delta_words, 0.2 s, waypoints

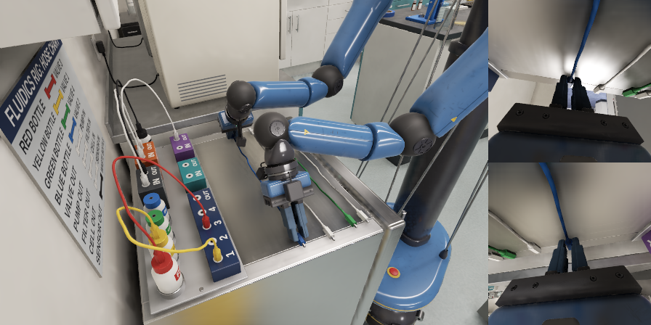R -73 499 797, -20 82 54, -94 0 -35, 13. L 80 499 388, 20 82 -54, 94 0 35, 13. Base. Camera 517, -4 62 79, 100 7 0

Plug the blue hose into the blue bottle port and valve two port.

R left 1 up 3 tipnear 1 close 13 L left 1 up 2 tipaway 1 tipleft 1 close 13 B500500500
